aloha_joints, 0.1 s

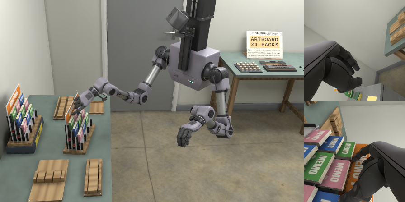R joints 41 -4 83 -11 -60 -53, 738 -301 221, 53 -59 -61, 79 61 11, 56, tips 14 -1 124, 25 94 125, 5 45 64, -12 42 58, -28 39 52. L joints 9 26 131 11 -69 0, 539 355 228, 55 22 -80, -83 24 -51, 15, tips 15 -32 124, 22 -62 125, 5 -61 125, -12 -62 122, -31 -63 110. Torso joints 397. Base. Camera 1601 1038 1189, -66 -56 -50, -68 73 6
[0.153, 0.446, 2.294, 0.197, -1.197, -0.006, 0.15, 0.015, -0.032, 0.124, 0.022, -0.062, 0.125, 0.005, -0.061, 0.125, -0.012, -0.062, 0.122, -0.031, -0.063, 0.110, 0.723, -0.066, 1.456, -0.192, -1.050, -0.933, 0.58, 0.014, -0.001, 0.124, 0.025, 0.094, 0.125, 0.005, 0.045, 0.064, -0.012, 0.042, 0.058, -0.028, 0.039, 0.052, 0.397, 0.000, 0.000, 0.000]

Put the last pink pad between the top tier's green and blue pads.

[0.153, 0.446, 2.294, 0.197, -1.197, -0.006, 0.32, 0.015, -0.023, 0.124, 0.023, -0.071, 0.125, 0.005, -0.071, 0.125, -0.013, -0.071, 0.122, -0.033, -0.071, 0.110, 0.728, -0.081, 1.500, -0.199, -1.098, -0.938, 0.57, 0.015, -0.001, 0.125, 0.024, 0.094, 0.125, 0.005, 0.044, 0.066, -0.012, 0.042, 0.059, -0.027, 0.039, 0.052, 0.397, 0.000, 0.000, 0.000]
